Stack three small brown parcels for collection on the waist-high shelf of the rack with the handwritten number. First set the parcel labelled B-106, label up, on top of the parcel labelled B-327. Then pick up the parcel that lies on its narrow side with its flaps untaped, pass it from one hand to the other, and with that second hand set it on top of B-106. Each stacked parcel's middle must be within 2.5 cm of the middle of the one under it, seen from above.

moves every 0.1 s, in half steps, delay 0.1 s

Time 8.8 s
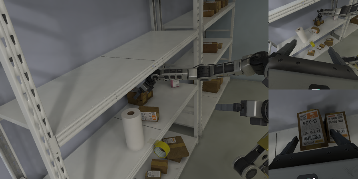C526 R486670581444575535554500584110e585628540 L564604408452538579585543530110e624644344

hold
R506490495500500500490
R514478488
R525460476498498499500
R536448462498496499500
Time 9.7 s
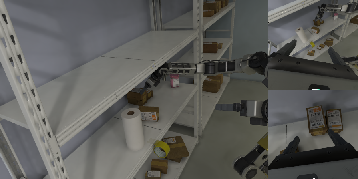C526 R498655564444576532549500587100e599626554 L564604408452538579585543530110e624644344

R529496402498486493500
R523512397498484493500
R518526396496484492500
R515532401495484494500
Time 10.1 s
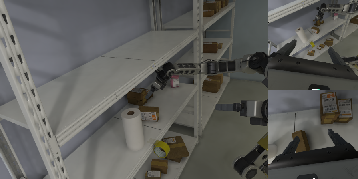C526 R504657540445580523538500592100e600628554 L564604408452538579585543530110e624644344

R511532413496486495500
R511530428498488496500
R510524450498492496500
R507518470
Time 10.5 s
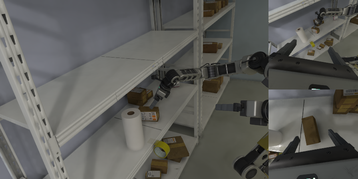C526 R506663527445582518532500595100e598633550 L564604408452538579585543530110e624644344

R502510487498498499500
R501502496500498500500
hold
hold
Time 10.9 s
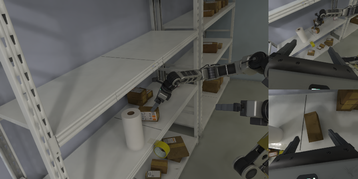C526 R506664525445582517530500595100e598633550 L564604408452538579585543530110e624644344

R495512504
R489528504
R482550504
R478560506
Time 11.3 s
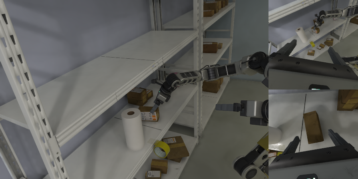C526 R503671526446582517530500595100e598635548 L564604408452538579585543530110e624644344

R480558507
R484548505500500500466
R489532504
R494520501
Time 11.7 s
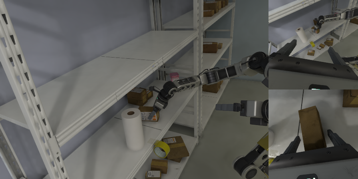C526 R500680527446582517530500595066e597639545 L564604408452538579585543530110e624644344

R497508500
hold
hold
R500500500500500500487
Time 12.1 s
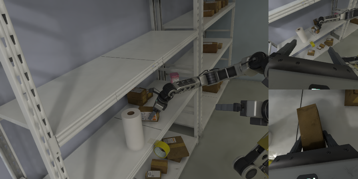C526 R500681527446582517530500595066e597639545 L564604408452538579585543530110e624644344

hold
hold
hold
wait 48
R500500500500500500496
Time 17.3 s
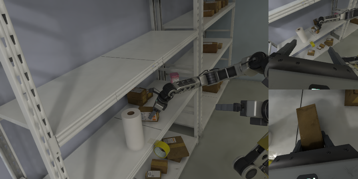C526 R500681527446582517530500595052e597639545 L564604408452538579585543530110e624644344

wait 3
R500500500500500500496
hold
hold
R500500493500502500500
R502500481499506502500
R505500464500510500500
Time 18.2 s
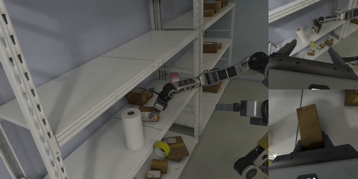C526 R500681526446582518531500595051e596640544 L564604408452538579585543530110e624644344

R507500448500514500500
R510500430500520500500
R511500418500524500500e467514450
R512500414500524500500e460500453
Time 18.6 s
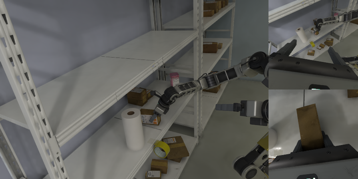C526 R502681514448582524543500590051e591643536 L564604408452538579585543530110e624644344

R511500418498522499500e459490454
R510500430498520499500e463484460
R508502439500518500500e466480465
R507502450500514500500e473484470
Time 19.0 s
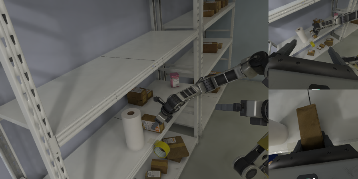C526 R504681496453582533558500582051e583640527 L564604408452538579585543530110e624644344

R506500462498510499500e479488474
R505500474498508499500e485488484
R503502482e490490490
R500502493500502500500e495494496
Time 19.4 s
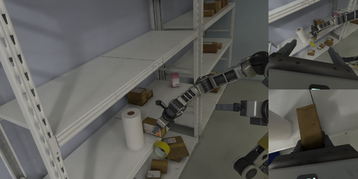C526 R505681490456582536563500578051e579638523 L564604408452538579585543530110e624644344

hold
hold
hold
R500500500500500500539
hold
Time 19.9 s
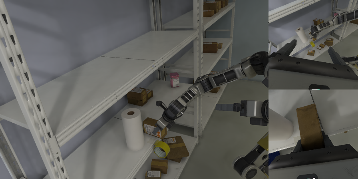C526 R505681490456582536563500578060e579637523 L564604408452538579585543530110e624644344

hold
hold
hold
hold
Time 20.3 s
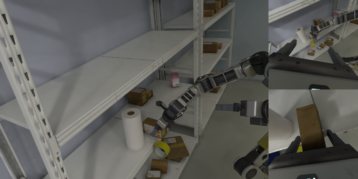C526 R505681490456582536563500578090e579637523 L564604408452538579585543530110e624644344

hold
hold
hold
R505488496e496488505 L500500500500500500480
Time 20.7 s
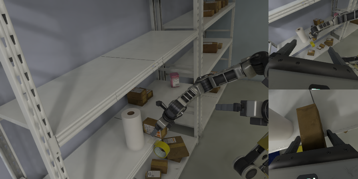C526 R505681490456582536563500578090e579637523 L564604408452538579585543530110e624644344

R510470493e492474511 L499500502
R518442486499496502500e487456518 L496504509503498500500
R528424479499494502500e486446522 L489510522504496498500
R542416474500488503500e491448526 L480518540508492496500
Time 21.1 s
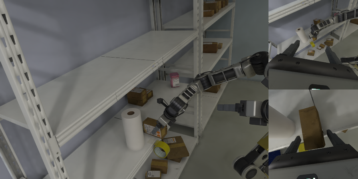C526 R509670487454582535561501579090e577629526 L563605410452537579585542532090e624645346

R553416472500480503500 L470526557512488494500
R551412478502472504500 L460530573515484494500
R544408485501466506500 L454534581516482492500
R539408492501462508500 L452536587519482492500
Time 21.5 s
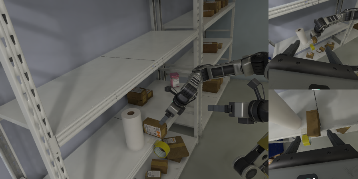C526 R518653482446580527548502588090e578621533 L556610422446532578583536543090e621651355

R536408495501462508500 L452536587518482493500e491534578
R534406495501462508500 L451538586518482493500
R532406497500462507500 L448538586518480493500
R532406497500462507500 L446538585516480492500
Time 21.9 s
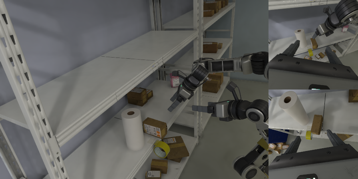C526 R526634481436576511521504598090e582614542 L546618441438526574578524557090e619657372

R532406497501462508500 L447536583516482492500
R532406497502464507500 L446536582516484492500
R534406498502464507500 L445536584516484492500e495500579
R533404500501462508500 L441534581516484492500e484486558
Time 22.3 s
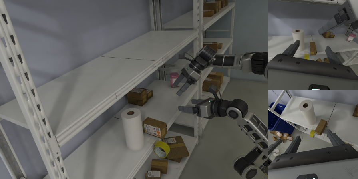C526 R533613481431572493493503600090e586607547 L535626459430521569571512569090e618658389

R531406498500462507500 L442534577515484494500e474472538
R530410497500466507500 L446528565511486496500e470464527
R528420499500470507500 L453520552508490496500e471464526
R521442498501476506500 L465514534507494498500e478472519
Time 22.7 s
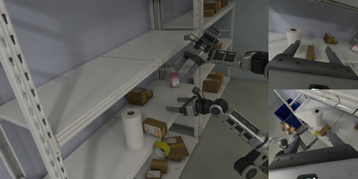C526 R540594480431568475467501594090e588601549 L523632474424518563564503576090e612652396

R513462500500484503500 L476510519e484480511
R506480499 L485504506501498498500e492488504
hold
hold
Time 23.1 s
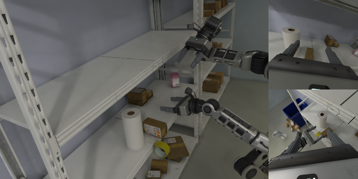C526 R543586480433567469458500591090e588599549 L519633478423517562563500578090e610649398

hold
hold
L500502500
hold
hold
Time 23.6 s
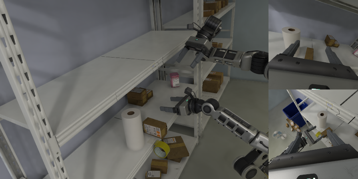C526 R543587480433567469458500591090e588599549 L519634478423518562563500578090e610649398

L498500499
hold
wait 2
R500504500 L500504500
R500512500e503510502 L500512500e500512500
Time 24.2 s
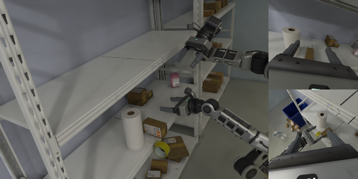C526 R543587480433567469458500591090e588600549 L519634478423517562563500578090e610649398

R500524500e503522502 L500526500e500526500
R500536500e502536501 L500538500e500538500
R500546500e503544502 L500546500e500544500
R500554500e504550505 L500554500e503548500
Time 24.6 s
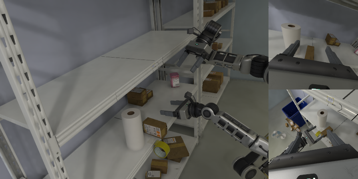C526 R543594480433567469458500591090e589606550 L519641478423518562563500578090e610656398

R500550500e503548502 L500550500e503546500
R500542500e500544500 L500542500e500542500
R500540500e500542500 L500540500e500542500
R500542500e500542500 L500542500e500542500
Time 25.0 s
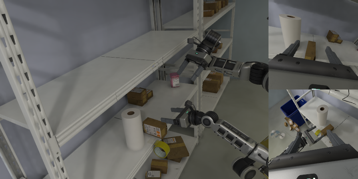C526 R543606480433567469458500591090e589616550 L519653478423518562563500578090e611666398

R500542500e500542500 L500542500e500542500
R500542500e500542500 L500540500e500542500
R500542500e500542500 L500540500e500542500
R500542500e500544500 L502542501e500542500
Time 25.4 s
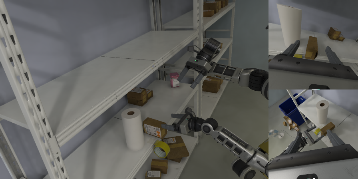C526 R543614480433567469458500591090e589625550 L519661478423518562563500578090e611675398

R500542500e500542500 L502542501e500542500
R500540500e500542500 L500540500e500542500
R500542500e500542500 L498542499e500542500
R500540500e498542499 L499540502e500540500
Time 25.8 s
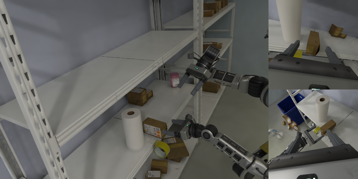C526 R543623480433567469458500591090e589634550 L519670478423517562563500578090e611684398

R500532500e495538496 L500532500e497538500
R500518500e495526494 L500518500e497526500
L500506500e497510500
hold
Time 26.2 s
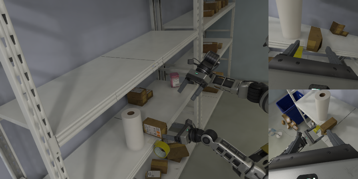C526 R543627480433567469458501591090e588640549 L518674478423517562563500578090e610689398

hold
hold
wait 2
Le489488482
L500500500e480478467
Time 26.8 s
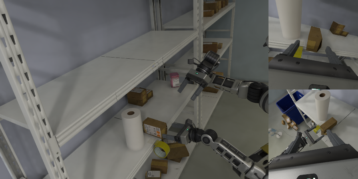C526 R543627480433567469458500591090e588640549 L519674478423518562563500578090e609688397

Le478472466
L498500503e481474476
L491502508e484476491
L482506517e487478510
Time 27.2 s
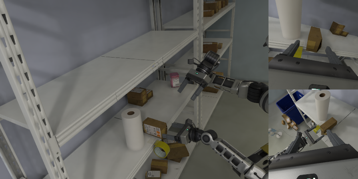C526 R543627480433567469458500591090e588640549 L518674479423518562563500578090e605683392

L470506527e488472533
L462510531500498500500e489468544
L464508531
L472506524499500502476
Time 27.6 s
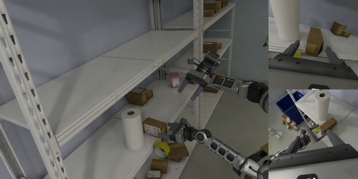C526 R543627480433567469458500591090e588640549 L511676485423517561562500579090e603676400

L481504516
L490502507500500500500
L496502505
hold
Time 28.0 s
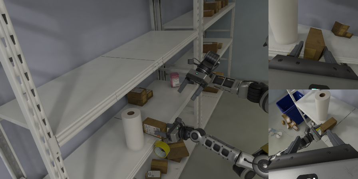C526 R543627480433567469458500591090e588640549 L508677487423517561562500578066e602673404

hold
L498500499500500500486
hold
L500500500
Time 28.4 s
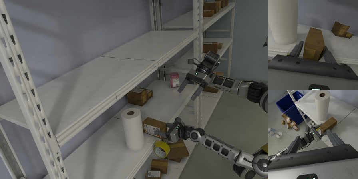C526 R543627480433567469458500591090e588640549 L508677487423517561562500578052e602673404

hold
hold
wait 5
L502500501500500500495
hold
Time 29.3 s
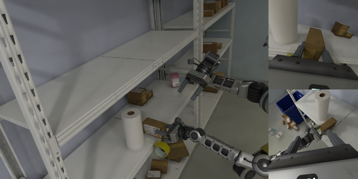C526 R543627480433567469458500591090e589640549 L508677487423517561562500578052e602673404

L500500500500500500495
hold
hold
L500498500500500500505
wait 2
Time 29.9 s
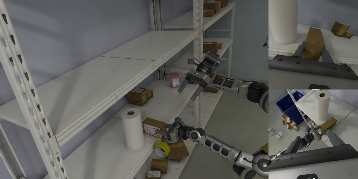C526 R543627480433567469458500591090e588640549 L508676488423517561562500578051e602673404

hold
R498502499500494500497 L502490497
R498506496500488500500 L506478492
R498512493500480500500 L511460486500504500500
R497516490500472500500 L515446476500510500500
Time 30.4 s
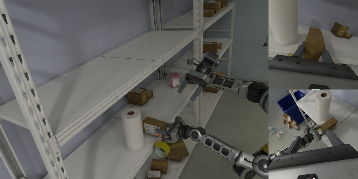C526 R543628480435567465453500588087e590641551 L509673486423518561562500578051e601672401

R496518489500466500500 L527438458500518500500
R494518488500462500500 L536438442500526500500
R496518489500464500500 L540454437500530500500e490456390
R496516489500468500500 L537472440500532500500e503476410
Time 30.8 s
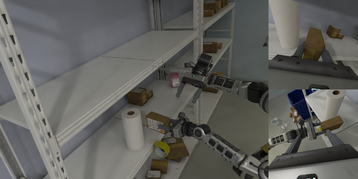C526 R542632477448567448430500571087e593645553 L516660475435518574575500566051e597665381

R494516488500468500500 L537484438500534500500e513504430
R494518488500464500500 L539492432500536500500e520526443
R495520486502462501500 L543498430500540500500
R494520485502462501500 L542502431502540501500
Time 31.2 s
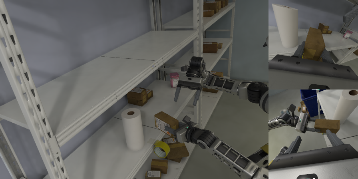C526 R540636474463568436414500551087e592648553 L524658461456518588589500545051e601668367

R494520485500462500500 L539500432502540501500
R494520485500462500500 L538502433500540500500
R492520484500462500500 L536500439501538498500
R490522483502462501500 L530500450501534498500
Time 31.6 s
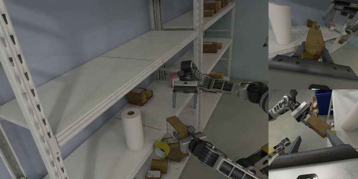C526 R539640471479568429404500528087e588651549 L532657448479518596598501521051e604670363

R489526482502464501500 L522498464500528500500
R486526479500468500500 L514498478500520500500
R484526481501476498500 L507498490500510500500
R486522482501484498500 L502500497
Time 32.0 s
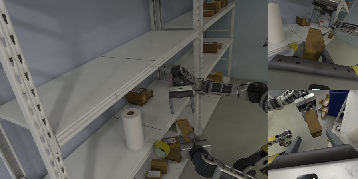C526 R536645467498568427400500503087e582653541 L536657441496518598600500503051e603668364

R491514486500492500500
hold
hold
L500500500
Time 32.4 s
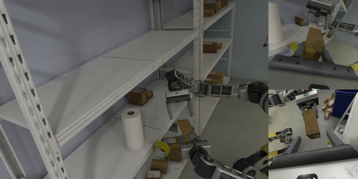C526 R535648465502568427400500497087e580654539 L536657441497518598600501503051e603668364

hold
R499504494
R500514487
R500528473500500503500
R501540458
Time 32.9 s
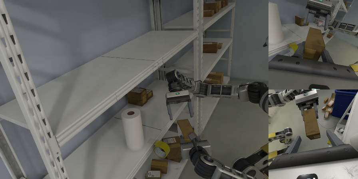C526 R535650463502568427400500497087e580655539 L536657441497518598600500503051e603668364

R502544454
R500538460
R500528470500500500480
R500518480
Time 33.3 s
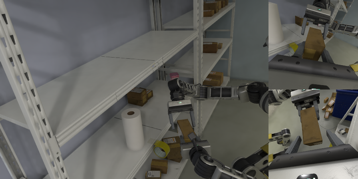C526 R535658454501568427400499497087e579659536 L536657441497518598600500503051e603668364

R501510488
hold
hold
R500500500500500500487
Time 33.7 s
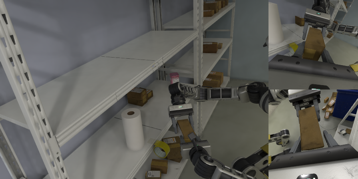C526 R535660452501568427400499497067e579660536 L536657441497518598600500503051e603668364

hold
hold
hold
R500500500500500500496
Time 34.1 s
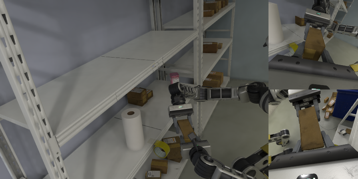C526 R535660452502568427400499497052e579660536 L536657441497518598600501503051e603668364

hold
R499500502500500500496
hold
hold
hold
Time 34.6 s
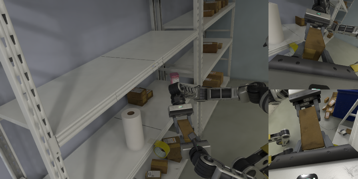C526 R535660452502568427400499497052e579660536 L536657441497518598600501503051e603668364

L500500500500502500539
hold
hold
hold
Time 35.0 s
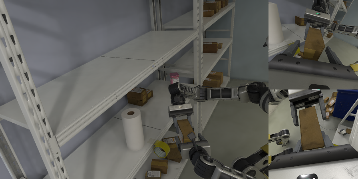C526 R535660452502568427400499497052e579660536 L536657441497518598600501503090e602668364

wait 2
L500492490
R499500502 L501482478
R493504512500504500500 L501470456
R486508529500512500500 L501462436
R474512551500522500500 L503460417
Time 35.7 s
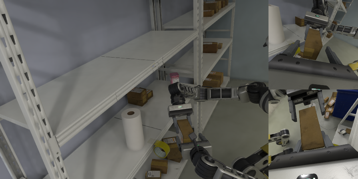C526 R534661455499568427400499501052e580660538 L536651433497518598600501503090e603665360

R465512569500530500500 L504464408
R459510577500534500500 L503468410
R459504577500538500500 L503476420
R459500577500540500500 L503484440
